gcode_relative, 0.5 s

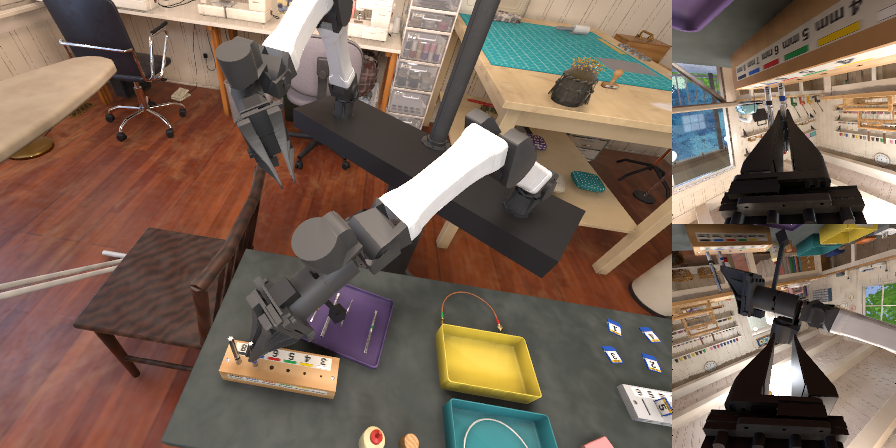R 549 -5 210, 34 92 -19, -87 39 29, 21. L 744 151 79, 89 -15 -42, 16 99 0, 6. Camera 821 329 547, -55 -43 -72, -69 72 9

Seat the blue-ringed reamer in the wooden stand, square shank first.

T1 G91 G1 X0.0 Y0.0 Z0.0 A0.0 B0.0 C0.0 S20.6
T2 G91 G1 X-0.3 Y0.1 Z-3.2 A0.0 B0.1 C0.0 S21.0
